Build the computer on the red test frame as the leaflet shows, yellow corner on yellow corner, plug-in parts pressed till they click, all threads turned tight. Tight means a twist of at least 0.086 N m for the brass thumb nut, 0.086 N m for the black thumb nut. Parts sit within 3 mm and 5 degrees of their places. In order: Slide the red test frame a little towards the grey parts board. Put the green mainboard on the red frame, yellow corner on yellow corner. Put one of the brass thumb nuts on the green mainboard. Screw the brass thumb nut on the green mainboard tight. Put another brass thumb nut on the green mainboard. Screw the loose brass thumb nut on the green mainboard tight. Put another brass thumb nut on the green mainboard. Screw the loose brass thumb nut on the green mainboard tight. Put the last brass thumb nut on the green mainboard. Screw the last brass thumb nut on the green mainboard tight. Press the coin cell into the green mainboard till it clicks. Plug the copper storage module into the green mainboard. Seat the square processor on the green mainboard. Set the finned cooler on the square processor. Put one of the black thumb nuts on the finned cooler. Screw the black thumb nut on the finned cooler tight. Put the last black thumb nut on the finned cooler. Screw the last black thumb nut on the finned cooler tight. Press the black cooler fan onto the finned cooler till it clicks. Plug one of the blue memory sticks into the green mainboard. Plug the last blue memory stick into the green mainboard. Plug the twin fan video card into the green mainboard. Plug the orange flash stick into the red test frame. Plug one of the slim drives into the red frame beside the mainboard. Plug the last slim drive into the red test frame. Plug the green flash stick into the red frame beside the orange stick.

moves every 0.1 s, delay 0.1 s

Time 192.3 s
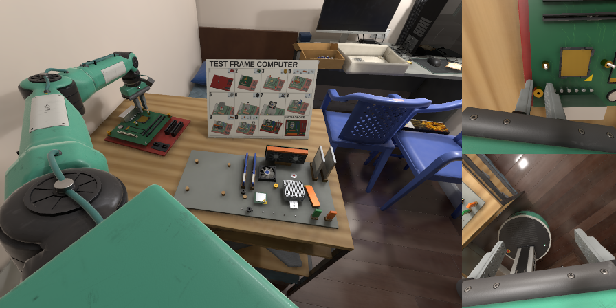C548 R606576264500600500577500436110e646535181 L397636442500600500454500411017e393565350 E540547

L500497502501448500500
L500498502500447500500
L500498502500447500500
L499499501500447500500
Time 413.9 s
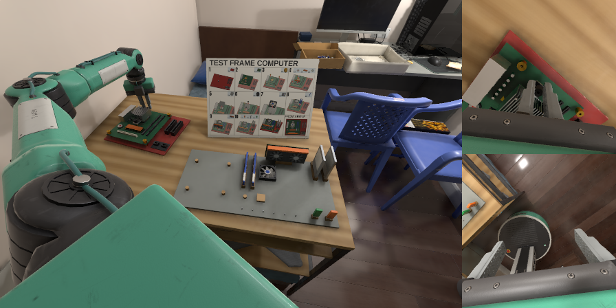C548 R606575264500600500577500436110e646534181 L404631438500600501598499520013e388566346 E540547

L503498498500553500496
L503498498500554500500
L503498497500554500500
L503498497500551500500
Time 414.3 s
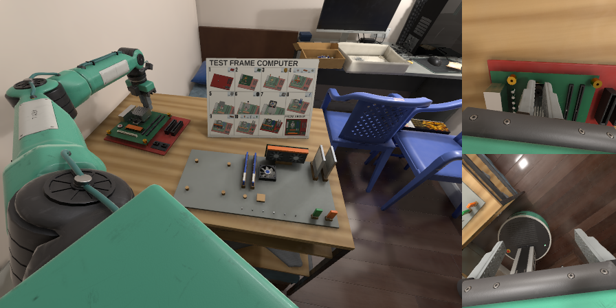C548 R606575264500600500577500436110e646534181 L405631438501600500585500448013e389566346 E540547

L502498497500533500500
L501498498500513500500
hold
hold
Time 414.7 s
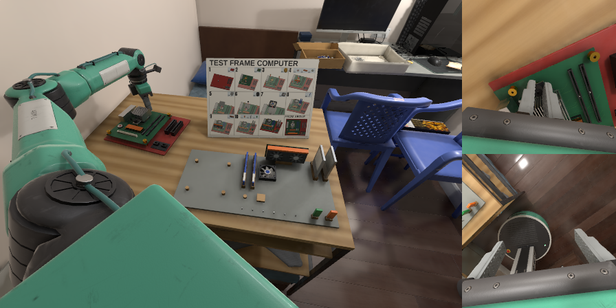C548 R606575264500600500577500436110e646534181 L406631438501600500559500419013e388566346 E540547

L500498499500498500510
L500498499500492500504
L499498500501475500500
L498499500501457500500
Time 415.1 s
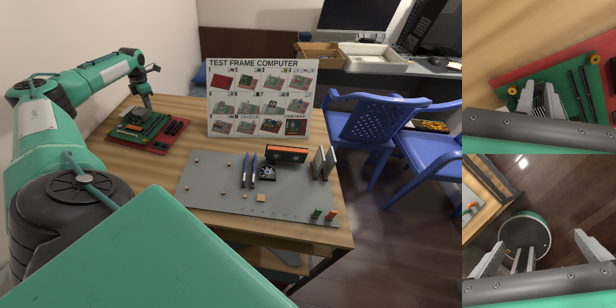C548 R606575264500600500577500436110e646534181 L406631438501600500565500424017e388566346 E540547

L497499500500447500500
L497499500500445499500e503499503
L497499499500446499500
L497498498500450500500
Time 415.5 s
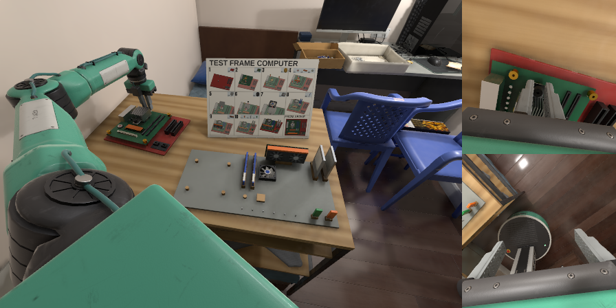C548 R606575264500600500577500436110e646534181 L404632439501600500599499489017e389566346 E540547

L498498498500467500500
hold
hold
hold
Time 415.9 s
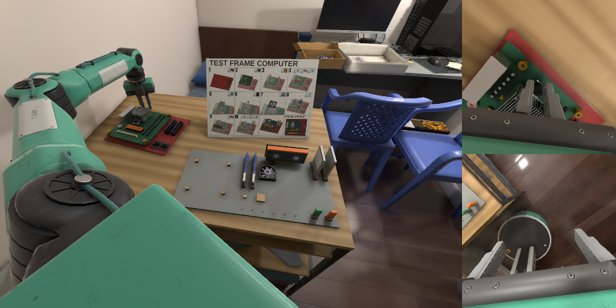C548 R606575264500600500577500436110e646534181 L404631438501600500596499528017e388566346 E540547

L500499499500502500493
L501499499500507500500
L502499499500525500500
L503499499500543500500
L503499498500553500496
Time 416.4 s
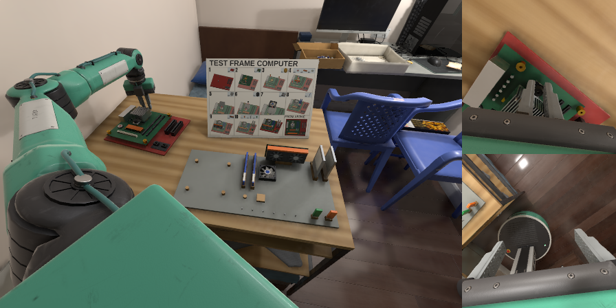C548 R606575264500600500577500436110e646534181 L404632439501600500599499512014e389566347 E540547

L503499497501555500505
L503499497501555500500
L502499497500550500500
L501499497500532501500
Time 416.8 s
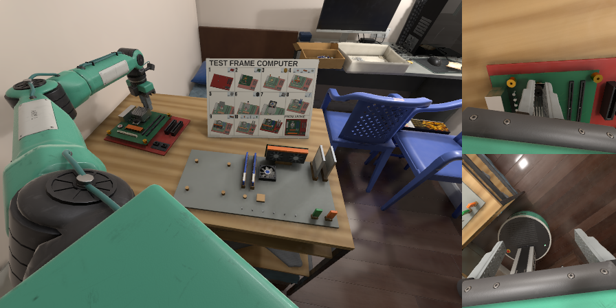C548 R606575264500600500577500436110e646534181 L405632438501600501579499439014e388566346 E540547

L501499498500513501500
hold
hold
L500498499500498500510
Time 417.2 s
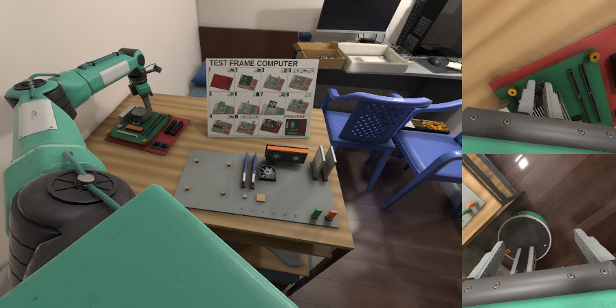C548 R606575264500600500577500436110e646534181 L406632438500600500559500419014e388566346 E540547

L500498499500493500503
L499498500500475499500
L498499500501457500500e502497503
L497499500500447500500
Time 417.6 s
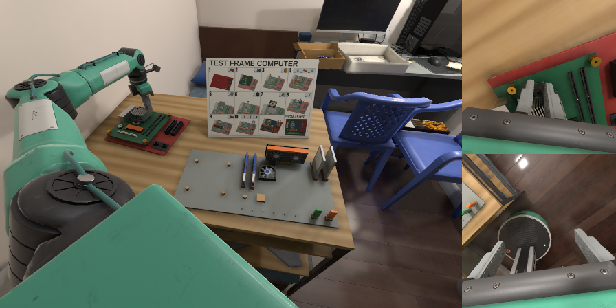C548 R606575264500600500577500436110e646534181 L405631438501600500571499429017e388567346 E540547

L497498500500446500500
L497499499500446500500
L497499499501449500500
L498498498501467500500
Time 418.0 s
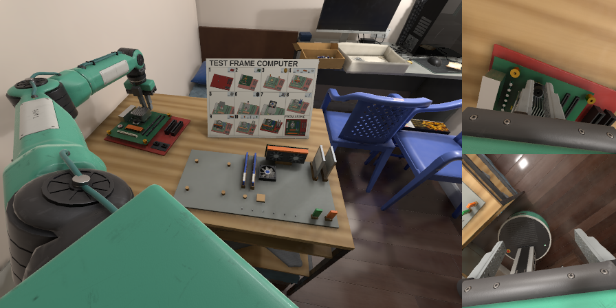C548 R606575264500600500577500436110e646534181 L404632439501600500600499498017e389566347 E540547

L500498498500487500500
hold
hold
L500498499500503500493
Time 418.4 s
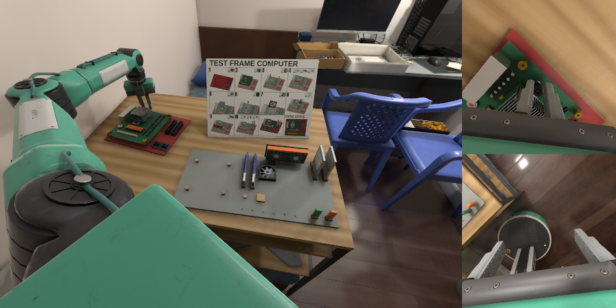C548 R606575264500600500577500436110e646534181 L404632439501600500596499528017e389566347 E540547

L500498499500508500500
L502498499500525500500
L503498499500543500500
L503498498500553500496
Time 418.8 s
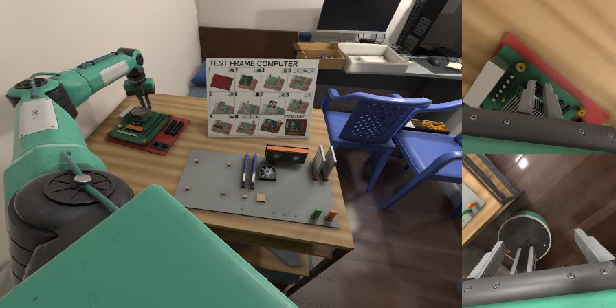C548 R606575264500600500577500436110e646534181 L404632439500600500599500512013e389566347 E540547

L503498497501554500500
L503498497500554500500
L502498496500551500500
L501498497500533500500
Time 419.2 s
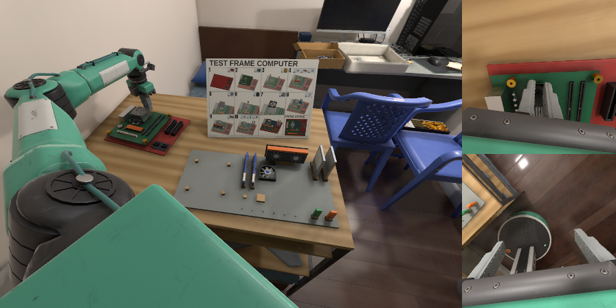C548 R606575264500600500577500436110e646534181 L405632438501600501580500440013e388566346 E540547

L500498498500513500500
hold
hold
L500498499500498500510
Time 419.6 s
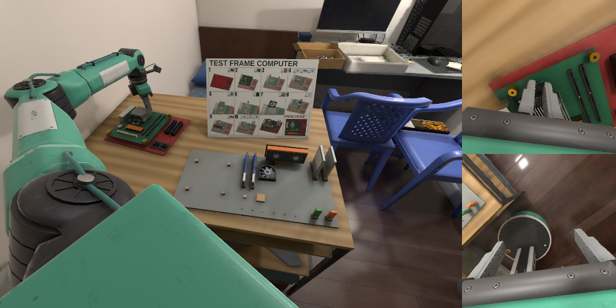C548 R606575264500600500577500436110e646534181 L406632438501600500559500419013e388566346 E540547

L500498499500493500504
L499498499500475500500
L498499500500457500500
L498499500500447500500e503499503
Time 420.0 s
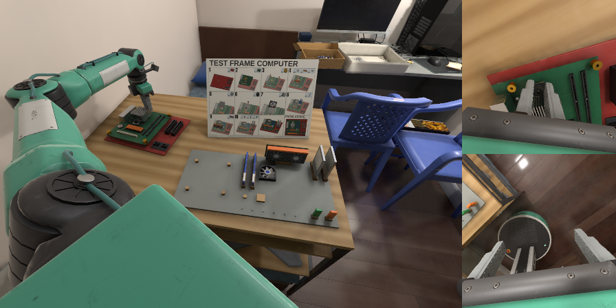C548 R606575264500600500577500436110e646534181 L405632438501600500577499436017e388566346 E540547

L498499500500446500500
L497498500500446500500
L497498499500449500500
L498498498500467500500
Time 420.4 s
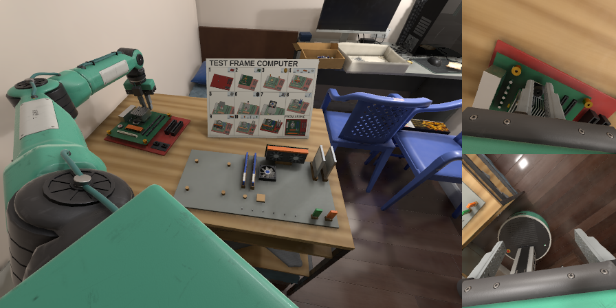C548 R606575264500600500577500436110e646534181 L404632439501600500600499508017e389566347 E540547

L499498498501487500500
hold
hold
L500499499500503500493
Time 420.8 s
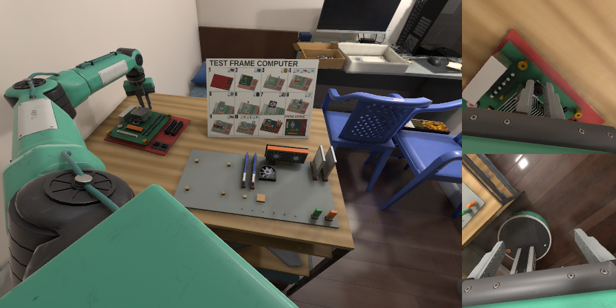C548 R606575264500600500577500436110e646534181 L404632438501600501596499528017e388566346 E540547

L501499499500508500500
L502499499500525500500
L503499499500543500500
L503499498500552500496
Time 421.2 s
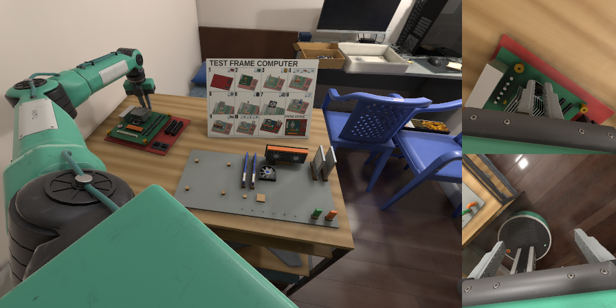C548 R606575264500600500577500436110e646534181 L404632439501600500600499504014e388566346 E540547

L503499497500555500505
L503499497500555500500
L503499497500551501500
L502499497500532500500
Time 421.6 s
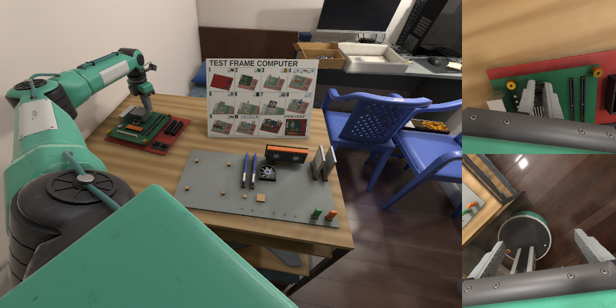C548 R606575264500600500577500436110e646534181 L405632438501600500574499432014e388567346 E540547

L501499498500513500500
hold
hold
L500499499501498500510
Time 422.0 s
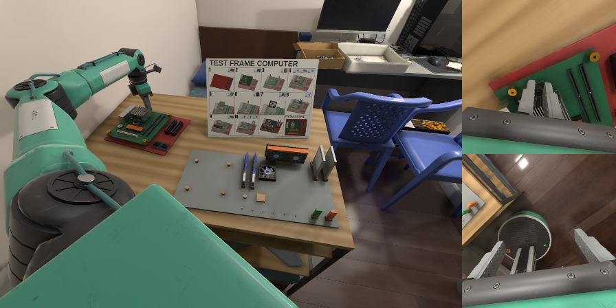C548 R606575264500600500577500436110e646534181 L406632438501600500559499419014e388567346 E540547

L500499499501493500503
L499499500500475500500
L498499500500457500500e503499503
L498499500500447500500
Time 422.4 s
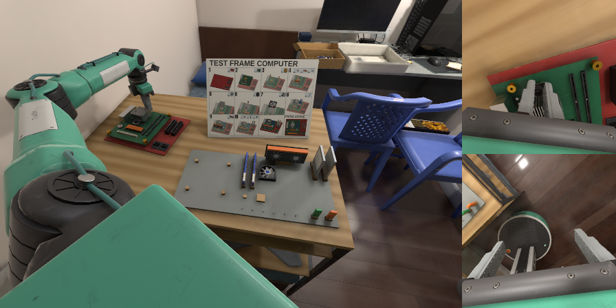C548 R606575264500600500577500436110e646534181 L405632438501600500576500436014e388567346 E540547

L497499500500445500500
L497498499500445500500
L497498499500449500500
L498498498501467500500
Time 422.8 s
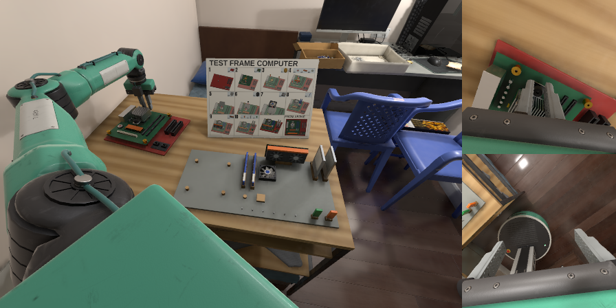C548 R606575264500600500577500436110e646534181 L404632438501600500600499508017e389566347 E540547

hold
hold
L500498499500500499500
hold
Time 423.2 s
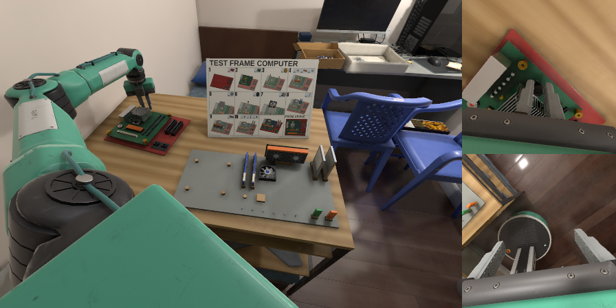C548 R606575264500600500577500436110e646534181 L404632438501600501596499528017e388566346 E540547

L500499499500500500500
L500499499500501500493
L501498499500502500500
L501498499500507500500
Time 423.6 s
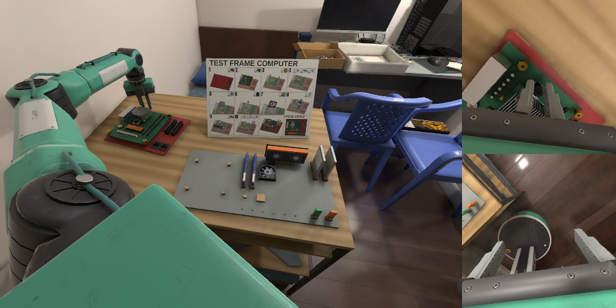C548 R606575264500600500577500436110e646534181 L404632439501600500596499527017e389566346 E540547

L502498498500525500500
L502499498500543500500
L504499498500552500500
L503499497501554500500
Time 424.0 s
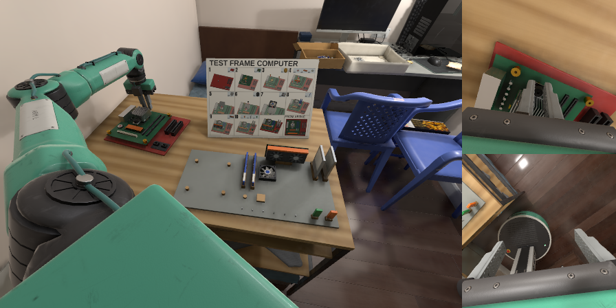C548 R606575264500600500577500436110e646534181 L404632439501600500599499484014e389567346 E540547

L503499497501555500496
L502499496500552500505e500497500
L501499497500533501500
L500499498500513501500
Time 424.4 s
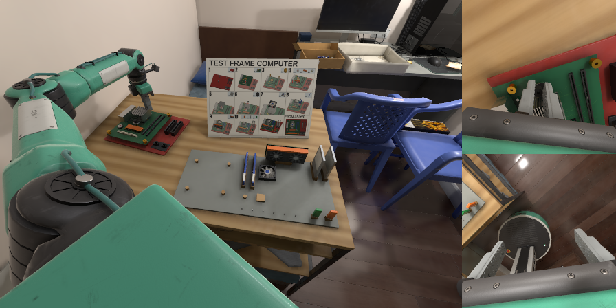C548 R606575264500600500577500436110e646534181 L406632438501600501562500422014e388566346 E540547

hold
hold
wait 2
L500499499500498500510
L500498499500492500503
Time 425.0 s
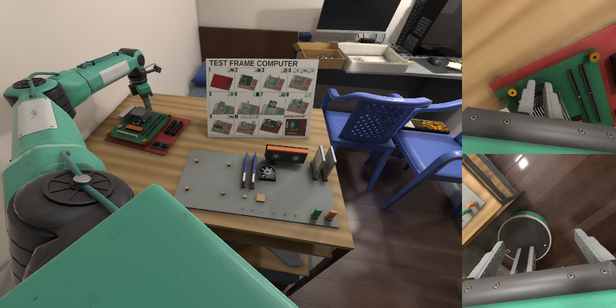C548 R606575264500600500577500436110e646534181 L406632438501600500559500419014e388566346 E540547

L499498500500475500500
L498498500500457500500
L498499500500448500500
L498499500500446500500
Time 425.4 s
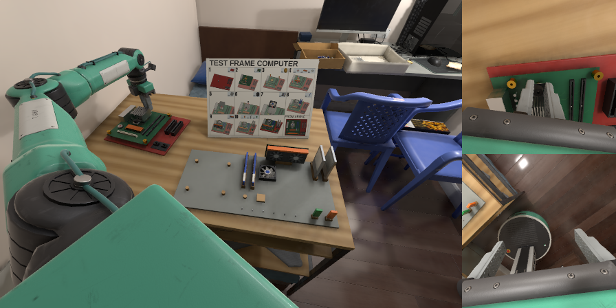C548 R606575264500600500577500436110e646534181 L405632438501600500587499451017e389566346 E540547

L497499499500445500500
L497498498501449500500
L498498498501467500500
L500498498500487500500
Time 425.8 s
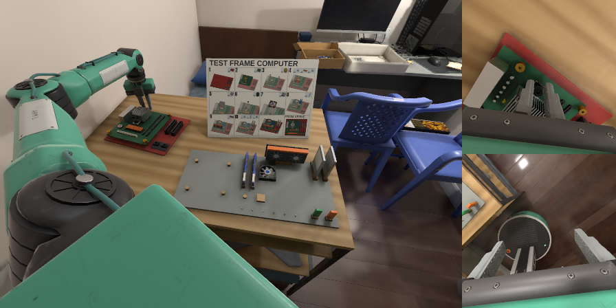C548 R606575264500600500577500436110e646534181 L404632438500600501597499523017e389566346 E540547

hold
hold
L500499499500503500493
L500498499500508500500
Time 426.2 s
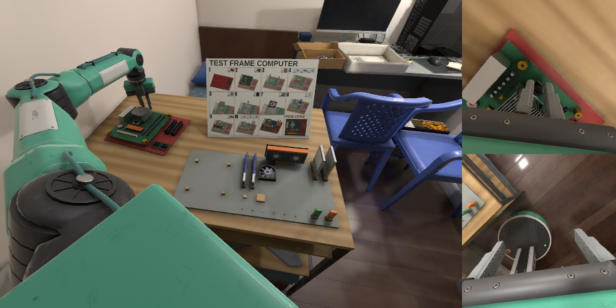C548 R606575264500600500577500436110e646534181 L404632438500600500596500527014e389567346 E540547

L502498499501525499500
L503498499501543500500
L503498499500553500496
L503498498500554500500
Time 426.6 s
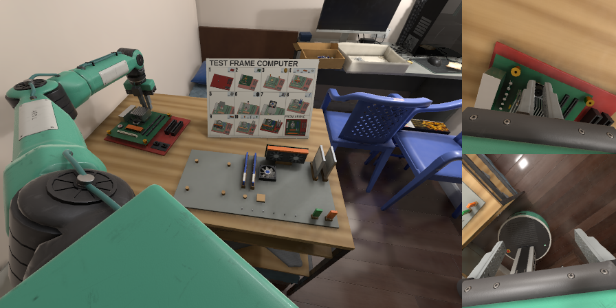C548 R606575264500600500577500436110e646534181 L405632439501600501599499484013e388567346 E540547

L503498497500554500500e501496502
L503498497500551500500
L502498498500533500500
L501498498501513500500
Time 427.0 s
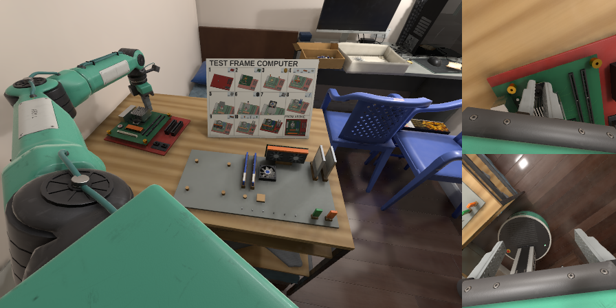C548 R606575264500600500577500436110e646534181 L406632438501600500562499422013e388566346 E540547

hold
L500498499
L500498499500499500510
L500498499500498500504
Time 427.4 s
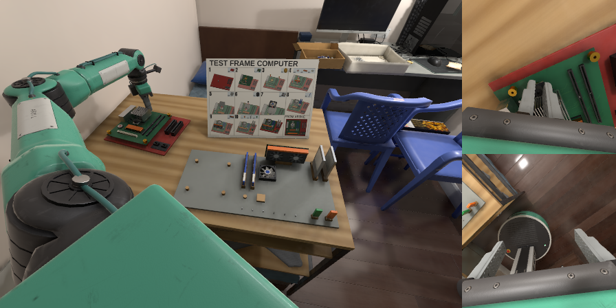C548 R606575264500600500577500436110e646534181 L406632438501600501559500419013e388565346 E540547

L500499499500493500500
L499499500500475500500
L498499500500457500500
L497498500500448500500
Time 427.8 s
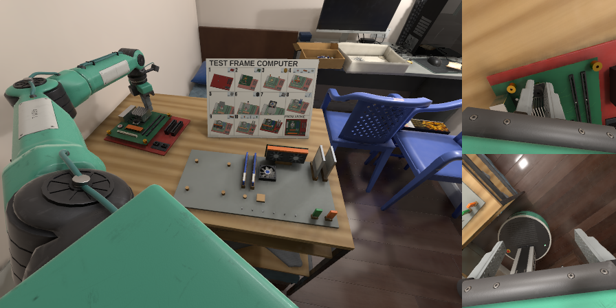C548 R606575264500600500577500436110e646534181 L405632438501600500577499436017e388566346 E540547

L497498500500445500500
L497498499500445500500
L497499498500449500500
L498499498500467500500
